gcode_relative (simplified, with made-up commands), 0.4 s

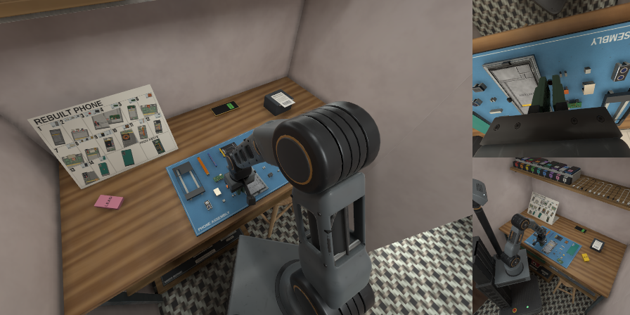R 350 224 54, 0 0 -100, -65 76 0, 9. Base. Head 10 53. Camera 14 179 696, 60 10 -80, 17 -99 0

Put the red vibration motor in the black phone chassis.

G91 G1 X19.1 Y-28.4 Z-6.4 A-0.2 B-0.4 C0.0 S7.1
